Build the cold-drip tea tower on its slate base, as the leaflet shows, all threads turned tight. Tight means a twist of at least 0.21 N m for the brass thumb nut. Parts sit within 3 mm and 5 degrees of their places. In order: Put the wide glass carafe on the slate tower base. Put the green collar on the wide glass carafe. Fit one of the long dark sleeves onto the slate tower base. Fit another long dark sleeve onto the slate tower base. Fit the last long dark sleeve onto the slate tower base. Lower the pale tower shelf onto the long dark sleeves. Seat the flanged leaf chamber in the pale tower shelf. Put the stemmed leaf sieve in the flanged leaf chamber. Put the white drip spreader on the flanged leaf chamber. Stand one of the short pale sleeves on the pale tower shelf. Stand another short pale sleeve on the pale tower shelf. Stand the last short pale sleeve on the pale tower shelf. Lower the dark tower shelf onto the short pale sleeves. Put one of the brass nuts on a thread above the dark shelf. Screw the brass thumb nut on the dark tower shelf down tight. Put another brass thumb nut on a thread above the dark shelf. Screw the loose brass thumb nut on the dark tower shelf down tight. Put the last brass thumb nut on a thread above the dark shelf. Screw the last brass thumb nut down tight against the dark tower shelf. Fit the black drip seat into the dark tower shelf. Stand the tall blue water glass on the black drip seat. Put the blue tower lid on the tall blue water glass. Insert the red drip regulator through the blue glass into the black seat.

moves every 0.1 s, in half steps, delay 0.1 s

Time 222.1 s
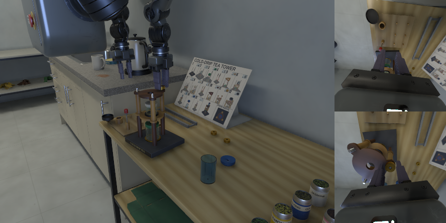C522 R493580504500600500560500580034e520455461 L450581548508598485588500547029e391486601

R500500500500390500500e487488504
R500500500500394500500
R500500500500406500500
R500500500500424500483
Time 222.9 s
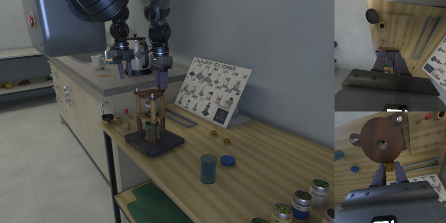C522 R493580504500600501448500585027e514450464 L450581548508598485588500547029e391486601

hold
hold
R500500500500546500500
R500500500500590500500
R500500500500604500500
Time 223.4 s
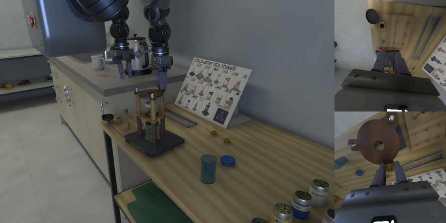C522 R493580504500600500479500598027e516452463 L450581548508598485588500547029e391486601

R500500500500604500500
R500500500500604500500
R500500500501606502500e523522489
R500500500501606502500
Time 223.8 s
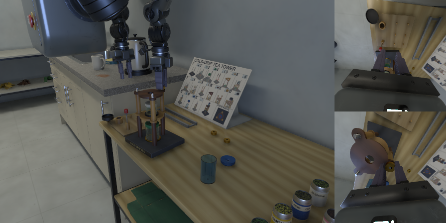C522 R493580504501600500556500583027e522457460 L450581548508598485588500547029e391486601

R500500500500604500500
R500500500500604500500
R500500500500606500500e520522490
R500500500500606500500
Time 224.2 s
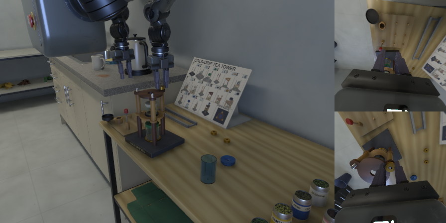C522 R493580504501600500596499528027e526462459 L450581548508598485588500547029e391486601

R500500500500606500500
R500500500501604502500e515522490
R500500500503604501500
R502500499500606500500
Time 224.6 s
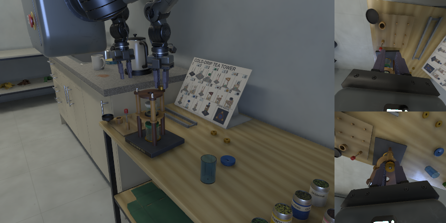C522 R493580504501600500581500442027e530468456 L450581548508598485588500547029e391486601

R502500499500606500500
R502500499500606500500e514522491
R502500499500604500500
R502498499500604500500
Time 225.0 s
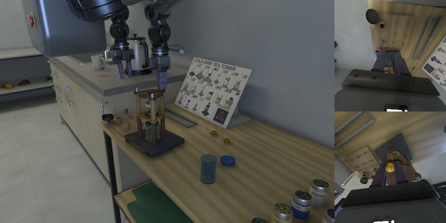C522 R493580504501600500515500401027e533474455 L450581548508598485588500547029e391486601

R502498499500606500500e510522493
R502498499502608499500
R500500500500608500500
R498500501501606502500e508520494
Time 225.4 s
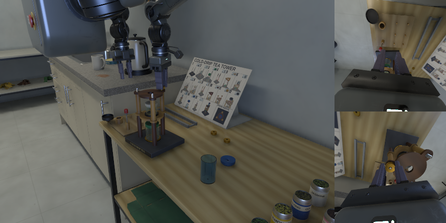C522 R493580504501600500439500421027e535480454 L450581548508598485588500547029e391486601

R500500500501606502500
R500500500500608500500e502504499
R500500500500604500500e495494504
R501500502500592500500
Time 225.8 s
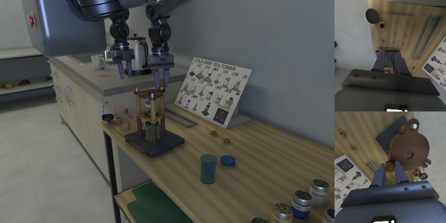C522 R493580504500600500401500487028e536481453 L450581548508598485588500547029e391486601

R500500500500578500500e502510499
R500500500500546500500
R500500500500518500500
hold
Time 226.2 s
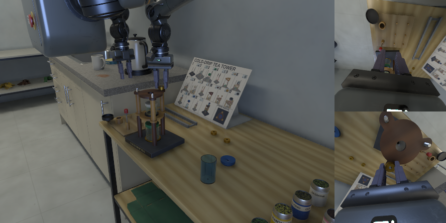C522 R493580504500600500403500524027e536482453 L450581548508598485588500547029e391486601

hold
R500500500500514500500
R500500500500524500500
R500500500500520500500
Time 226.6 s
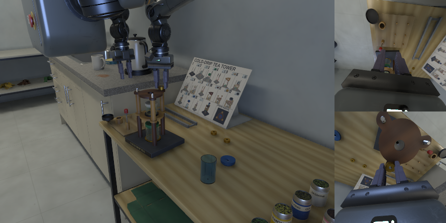C522 R493580504500600500405500532027e536483453 L450581548508598485588500547029e391486601

hold
hold
R502500499500500500510
R502500499500500500509
hold
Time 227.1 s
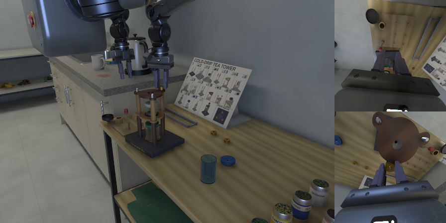C522 R493580504500600500406500535027e536483453 L450581548508598485588500547029e391486601

R500500500
R498496501
R498476501
R504454500500500500510e497458490
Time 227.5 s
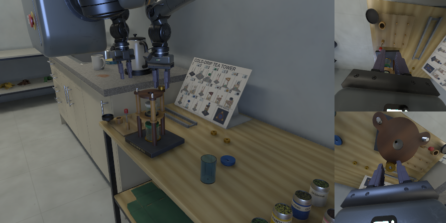C522 R493579504500600500407500536036e536482452 L450581548508598485588500547029e391486601

R523444502500496500500e498444481
R543450506500492500500
R566490508500486500500
R583532511500482500500
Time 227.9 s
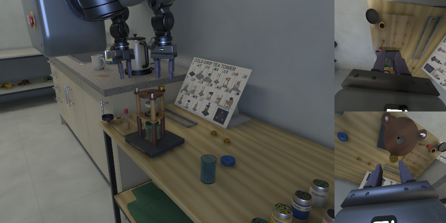C522 R499569505500600500405500531046e537474447 L450581548508598485588500547029e391486601

R588552511500482500500
R588556511500482500500e510524488
R588558511500482500500e505524497
R588558511502482499500e504524500
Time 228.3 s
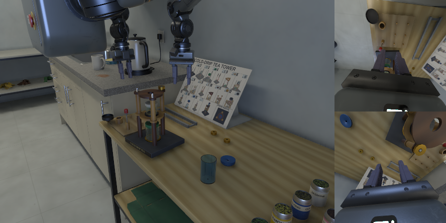C522 R519580508500600500402500518046e540480445 L450581548508598485588500547029e391486601

R587558509502482499500e504530503
R585560510501482497500
R576568510501480497500
R567574510500482500500
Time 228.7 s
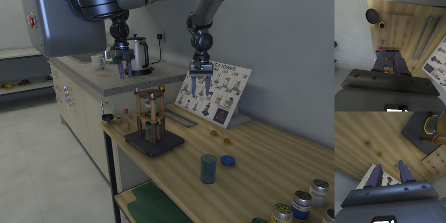C522 R538594510500600500400500504046e540488446 L450581548508598485588500547029e391486601

R553580508500488500500
R538580506502494499500e491552527
R526582503e488556521
R517582503e486568518
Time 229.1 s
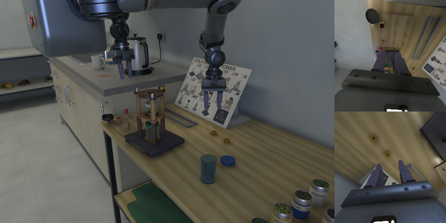C522 R549611511500600500400500496046e537500452 L450581548508598485588500547029e391486601

R507574501e486566511
R501558502
R500532500
R500510500
